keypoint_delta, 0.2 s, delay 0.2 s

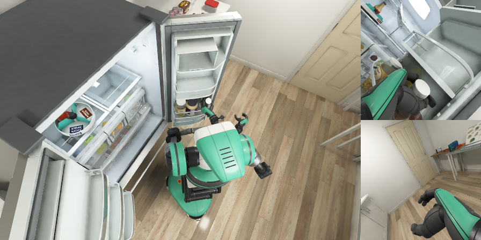R 570 1385 827, -14 42 89, 99 0 15, 54, tips 15 12 124, 24 81 125, 7 82 125, -10 40 66, -21 39 60. L 256 1161 827, 14 -7 99, 97 20 -12, 22, tips 16 -26 124, 23 -60 124, 7 -65 124, -10 -44 56, -22 -41 51. Base. Camera 1615, 4 87 49, 100 -4 0

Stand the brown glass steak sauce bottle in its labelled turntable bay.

R500500499t500501500i500500500m500500500l500500500 L506478472488476498518481494t502473492i498512496m499510496r500500500l500500501 B500500500
